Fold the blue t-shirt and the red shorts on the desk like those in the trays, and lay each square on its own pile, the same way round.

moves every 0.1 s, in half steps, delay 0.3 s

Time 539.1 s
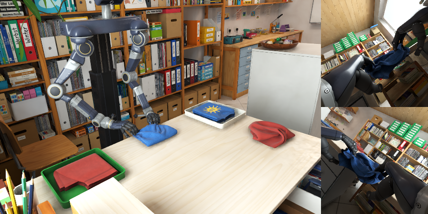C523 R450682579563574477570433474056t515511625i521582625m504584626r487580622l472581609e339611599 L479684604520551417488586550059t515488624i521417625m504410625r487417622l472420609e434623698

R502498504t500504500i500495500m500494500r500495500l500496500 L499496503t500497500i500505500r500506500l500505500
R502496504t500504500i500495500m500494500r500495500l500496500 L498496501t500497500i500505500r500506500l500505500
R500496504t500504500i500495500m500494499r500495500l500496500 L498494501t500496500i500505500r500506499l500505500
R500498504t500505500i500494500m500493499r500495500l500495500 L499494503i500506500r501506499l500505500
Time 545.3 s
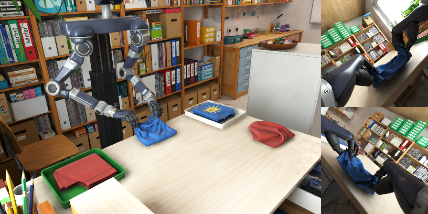C523 R457663574558579478574438473003t516535625i522553626m505554626r487547622l472549609e335610606 L484664597516569430484572567006t510457623i523445627m504425624r488441622l472440609e427618708

R503488496499500503500 L505490497505500502500
R502494499 L502498499503500501500
hold
R498500505
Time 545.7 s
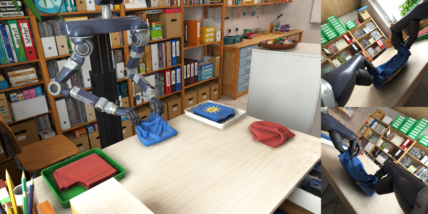C523 R459658572556580479575441472003t516535625i522553626m505554626r487547622l472549609e336611611 L486659594515576437483565574006t509456623i523446627m504425624r488442622l472440609e434619713

hold
hold
hold
hold
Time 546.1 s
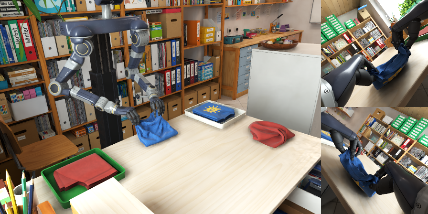C523 R459658571555581479576441472003t516535625i522553626m505554626r487547622l472549609e337612612 L487658593515577438482564575006t509456623i523446627m504425624r488442622l472440609e437620713

R503496501501500502500 L500502504503500501500
R505490497502500504500 L503496501504500500500
R509482495501500506500 L506486494505500502500
R510476493500500509500 L511478492508500502500
R512470489503500510500 L512472489510500502500
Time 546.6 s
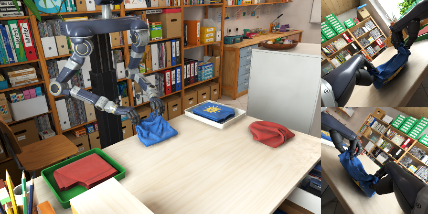C523 R460657571555581480576442471003t516535625i522553626m505554626r487547622l472549609e337612612 L487658593515577438482563575006t509456623i523446627m504425624r488442622l472440609e437620714

R513466486504498512500 L515470490513500502500
R513464486502500512500 L517466489515500503500m500502500
R513464486502500512500 L518466491515500503500
R513462486504500512500 L516466491514500504500
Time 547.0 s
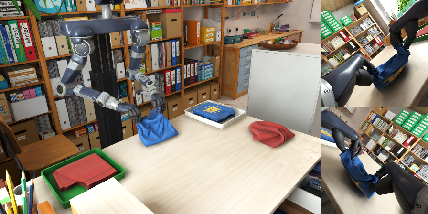C523 R462651568549585482580447470003t516535625i522552626m505554626r487547622l472549609e343616620 L489652590513582444481558579006t509456623i523446627m504425624r488442622l472440609e439622711

R512462489504500512500 L514464492514500504500
R510464490504502512500 L513462491513500502500
R512462489501500511500 L513462491513500502500t510469484
R511462487502500512500 L513462491515500503500
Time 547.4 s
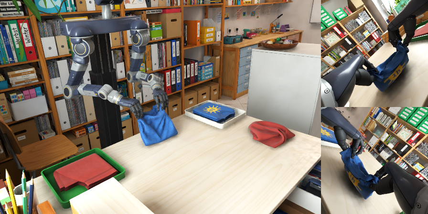C523 R465643564542590485584456469003t516535625i522552626m505554626r487547622l472549609e353621622 L493644587511588453480548585006t509456623i523446627m504425624r488442622l472440609e441624703

R510462488504500512500 L513462491515500503500
R509462491504502512500 L511460492513500502500
R508462494502500512500 L508460494513500502500
R504462495501500511500 L504460495513500502500
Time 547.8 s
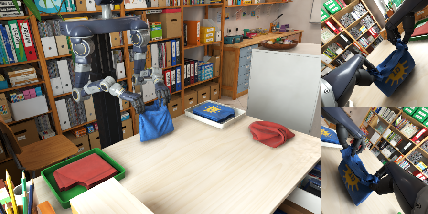C523 R468635561534593488587464468003t516535625i522552626m505554626r487547622l472549609e366626621 L496635585509593463478538590006t509456623i523446627m504425624r488442622l472440609e452627696

R501460497503500510500 L502460499511502503500
R498460501503502510500 L501460502510502502500
R499460503503502510500 L499460503510502502500
R499462503503500510500 L499460503510500502500
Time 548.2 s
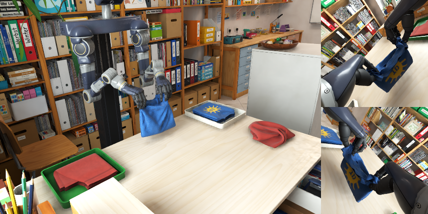C523 R470626559527596490590471467003t516535625i522552626m505554626r487547622l472549609e383628620 L498626583507596472477529593005t509456623i523446627m504425624r488442622l472440609e465628687

R499460503503500510500 L500462504508500502500
R499464503502500508500 L500466504507502501500
R499470503501500506500 L499470503505502502500
R499476503500500504500 L497476504505502502500
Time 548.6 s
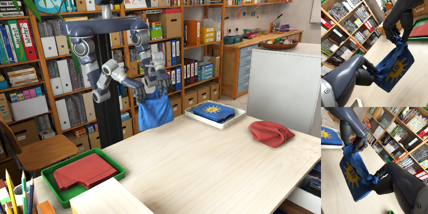C523 R469617559521598492591478466003t516535625i522552626m505553626r487547622l472549609e398626617 L498617583505598479477522595005t509456623i523446627m504425624r488442622l472440609e476626679

R499484503 L498484505
R499494503499500503500 L500494504
hold
hold
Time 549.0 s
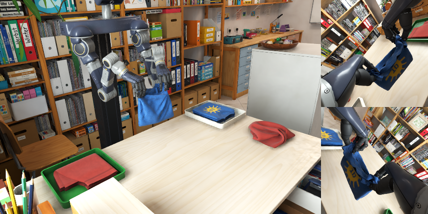C523 R469610559517598494592482465003t516535625i522552626m505553626r487547622l472549609e409623614 L498611583504598483477518596005t509456623i523446627m504425624r488442622l472440609e483623672

hold
hold
hold
hold
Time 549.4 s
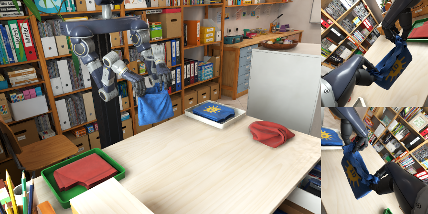C523 R469610559516598494592482465003t516535625i522552626m505553626r487547622l472549609e411623614 L498610583504598483477518596005t509456623i523446627m504425624r488442622l472440609e484622671

R497502504
hold
hold
hold
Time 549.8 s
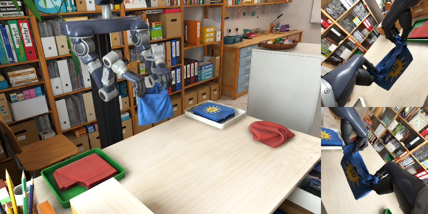C523 R469610559516598494592482465003t516535625i522552626m505553626r487547622l472549609e411623614 L498610583504598483477518596005t509456623i523446627m504425624r488442622l472440609e484622671

hold
hold
hold
hold
hold
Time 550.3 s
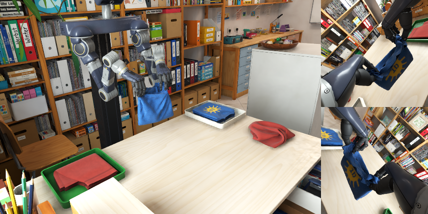C523 R469610559516598494592482465003t516535625i522552626m505553626r487547622l472549609e411623614 L498610583504598483477518596005t509456623i523446627m504425624r488442622l472440609e484622671

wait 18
B502505500
B504513500
R502504504 B507522500
B510530499
B513538499
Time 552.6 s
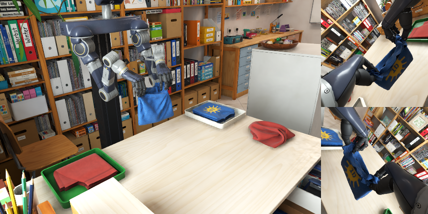C523 R470610559517598494592482465003t516535625i522552626m505553626r487547622l472549609e411623614 L499610583504598483477518596005t509456623i523446627m504425624r488442622l472440609e485622672

B514544499
B516550499
B517555500
B519560500
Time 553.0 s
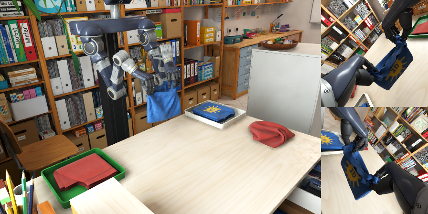C523 R484610566517598494592482465003t516535625i522552626m505553626r487547622l472549609e423623620 L513610590504598483477518596005t509456623i523446627m504425624r488442622l472440609e496622678

B519563500
B520565500
B520566500
B520566500
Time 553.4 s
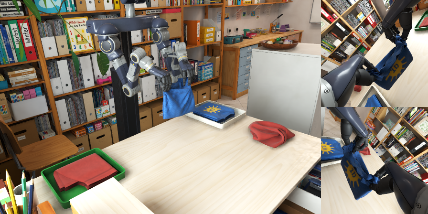C523 R507610577517598494592482465003t516535625i522552626m505553626r487547622l472549609e445623631 L536610601504598483477518596005t509456623i523446627m504425624r488442622l472440609e518622688

B520565499
B519563500
B518560500
B516555500
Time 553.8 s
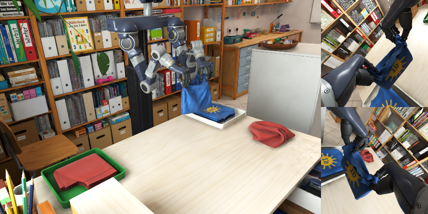C523 R531610589516598494592482465003t516535625i522552626m505553626r487547622l472549609e472623644 L560610613504598483477518596005t509456623i523446627m504425624r488442622l472440609e545622701

B515549499
B513543500
B511536500
B509528500
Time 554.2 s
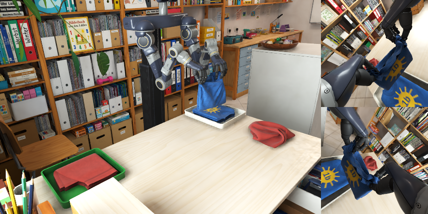C523 R556610601516598494592483465003t516535625i522552626m505553626r487547622l472549609e497623656 L585610626504598483477518596005t509456623i523446627m504425624r488442622l472440609e570622714

B506520500
L493502499 B504512500
hold
hold
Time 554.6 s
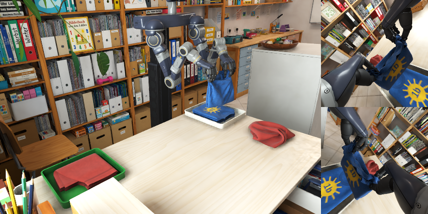C523 R572609609516598493592483465003t516535625i522552626m505553626r487547622l472549609e512623664 L601610634504598483477518596005t509456623i523446627m504425624r488442622l472440609e585622721

hold
hold
hold
R500500504 L500500504500500500500
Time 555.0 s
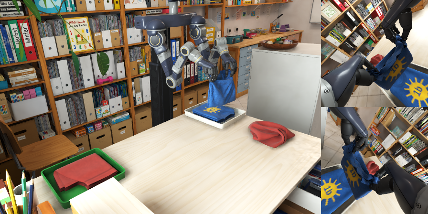C523 R573610610516598494592482465003t516535625i522552626m505553626r487547622l472549609e515623665 L602610634504598483477518596005t509456623i523446627m504425624r488442622l472440609e588622722

hold
hold
hold
hold
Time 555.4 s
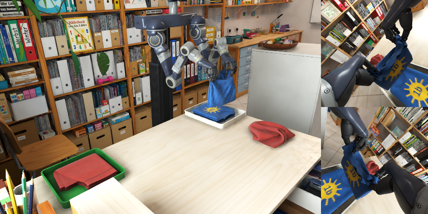C523 R574609610516598494592483465003t516535625i522552626m505553626r487547622l472549609e515623665 L602610634504598483477518596005t509456623i523446627m504425624r488442622l472440609e588622722

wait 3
R496504502 L497504504
R495506507500500500500 L496504509
R492506515501500502500 L492506515
R490506524502500504500 L490506524503502501500
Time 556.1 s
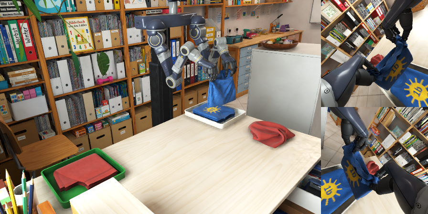C523 R573609610516598494592482465003t516535625i522552626m505553626r487547622l472549609e515623665 L602610634504598483477518596005t509456623i523446627m504425624r488442622l472440609e589622722

R487506530502500504500 L487508532504502503500
R485508535504500503500 L484510538505500504500
R481510537505500504500 L482510539506500503500
R481512537505498504500 L481510540506502503500
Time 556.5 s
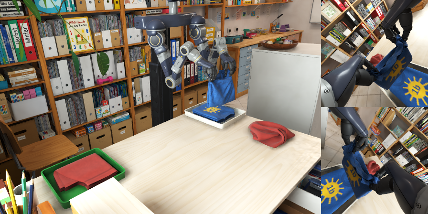C523 R572610613515599495592484465003t516535625i522552626m505553626r487547622l472549609e513623666 L601610637503599483477517596005t509456623i523446627m504425624r488442622l472440609e587623723

R481512537505498504500 L480510538506502503500
R480512535506500506500 L479512536506500503500
R479512534504500507500 L479514536506502503500
R477514533504500507500 L476514536505502504500
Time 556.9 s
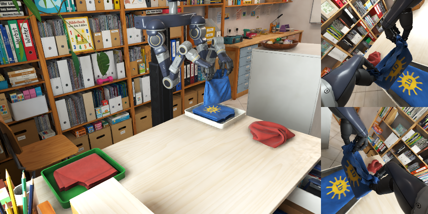C523 R569611620513599498593487465003t516535625i522552626m505553626r487547622l472549609e509625668 L598611644500599486476513596005t509456623i523446627m504426624r488442622l472440609e584624727

R476514531505500504500 L475514534506502506500
R475514529505500504500 L473514530507502505500
R475516529506500506500 L473514530506502503500
R475518529506498506500 L471516531506502503500
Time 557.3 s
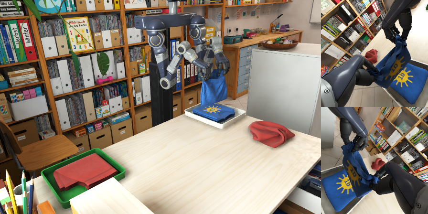C523 R565612627509600501593492464003t516535625i522552626m505553626r487547622l472549609e504626669 L594613652497599490476509597005t509456623i523446627m504426624r488442622l472440609e579626731

R474520528506498506500 L471518531507502505500
R474520528506500506500 L471518531507502505500
R476520527506500506500 L470520529506502503500
R477520526506500506500 L472520529506502503500
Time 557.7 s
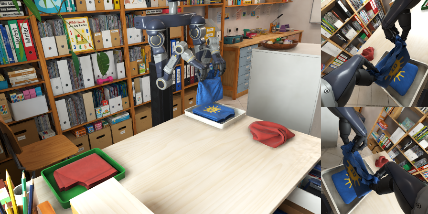C523 R561614632507600505593496464003t516535625i522552626m505553626r487547622l472549609e497627670 L589615657494600493475505597005t509456623i523446627m504426624r488442622l472440609e575627734

R478518523506500506500 L476518527506502503500
R483516518 L479516520506502503500
R489514513502500504500 L483514516504502503500
R493510508
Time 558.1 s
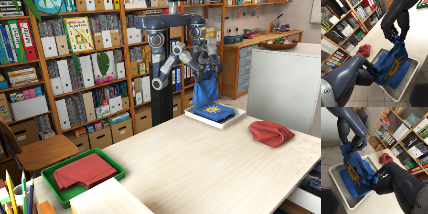C523 R555618638502599510593501464003t516535625i522552626m505553626r487547622l472549609e489628670 L583618664490599498475499597005t509456623i523446627m504426624r488442621l472440609e569628739

hold
hold
hold
hold
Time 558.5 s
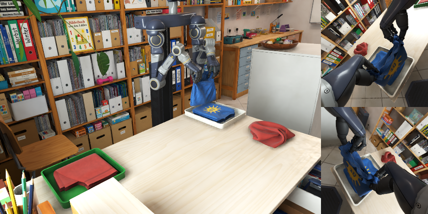C523 R553619641500599512593504464003t516535625i522552626m505553626r487547622l472549609e486628671 L580620667488599501475496597005t509456623i523446627m504426624r488442621l472440609e565628742

hold
hold
hold
hold
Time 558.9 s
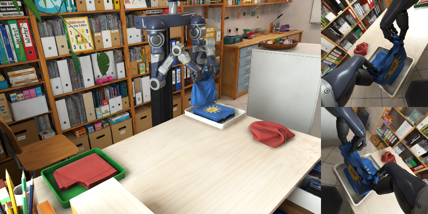C523 R553619641500599512593504464003t516535625i522552626m505553626r487547622l472549609e486628670 L580620667488599501475496597005t509456623i523446627m504426624r488442621l472440609e565628742

hold
hold
hold
hold
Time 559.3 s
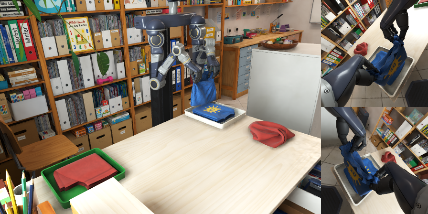C523 R553619641500599512593504464003t516535625i522552626m505553626r487547622l472549609e486628670 L580620667488599501475496597005t509456623i523446627m504426624r488442621l472440609e565628741

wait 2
R496510502 L491508505
R496514500 L488512507
R494518501501500502500 L486516508
R493522499 L484520509503502501500
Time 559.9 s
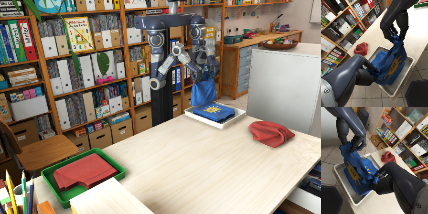C523 R553619641500599512593504464003t516535625i522552626m505553626r487547622l472549609e486628671 L580620667488599501475496597005t509456623i523446627m504426624r488442621l472440609e565628741

R495526498501500502500 L486522508
R495528496 L489526506503502501500
R500528496502500504500 L496526500504502503500
R503528494503500505500 L503526494505502504500
